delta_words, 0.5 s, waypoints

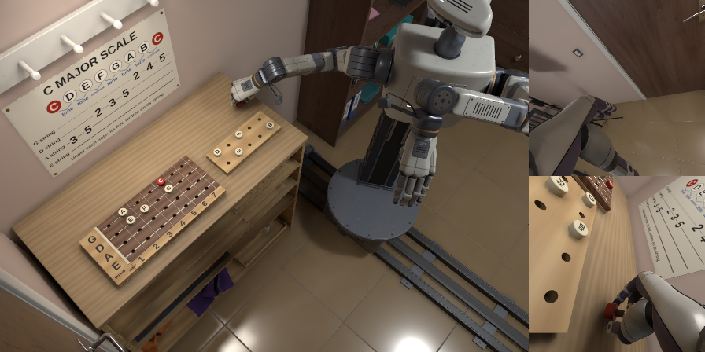R -81 1372 1126, -21 94 27, -91 -9 -41, 12, tips 15 26 124, 15 63 126, 7 44 67, -9 40 59, -21 39 54. L 344 969 559, 0 100 0, 22 0 98, 96, tips 15 12 123, 21 -106 124, 4 -106 125, -13 -107 122, -28 -104 102. Base. Camera 1400, 1 86 51, 100 -1 0

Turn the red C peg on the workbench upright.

R left 1 up 1 away 4 tipnear 29 cw 8 tipright 9 close 12t501512497i502489497m500501496r499501498l500502498 L right 0 B500500500
